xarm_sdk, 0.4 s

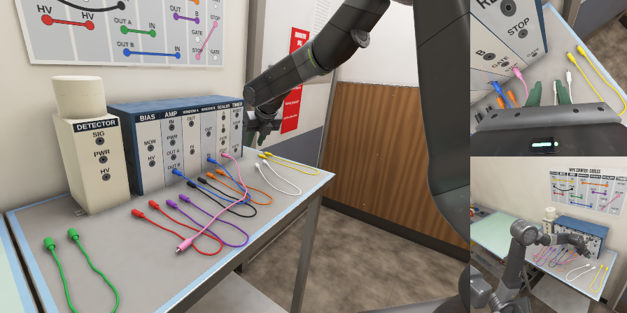R 238 -619 100, 7 -49 -87, -99 -13 0, 28. Base. Camera 450 134 345, -18 -92 -36, -98 18 3
arm.set_servo_cartesian([238.1, -619.1, 100.3, -179.8, -29.7, -82.8])
arm.set_gripper_position(219)
base.move(0.0, 0.0, 0.0)

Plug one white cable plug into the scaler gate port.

arm.set_servo_cartesian([221.5, -616.8, 101.3, -180.0, -29.9, -89.9])
base.move(0.1, 0.0, 0.0)
